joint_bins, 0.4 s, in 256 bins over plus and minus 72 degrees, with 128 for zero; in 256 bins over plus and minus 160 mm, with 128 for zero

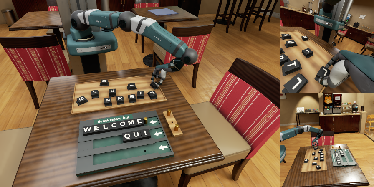R joints -42 76 37 110 -142, 477 331 791, 10 -41 -91, -98 -22 0, 20, tips 15 22 124, 15 71 126, 6 44 65. Torso joints 556. Camera 1182 -1 1328, -74 25 -62, 32 95 1

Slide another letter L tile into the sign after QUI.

127 113 145 115 152 15 128 128 128 128 128 128 128 128 128 128
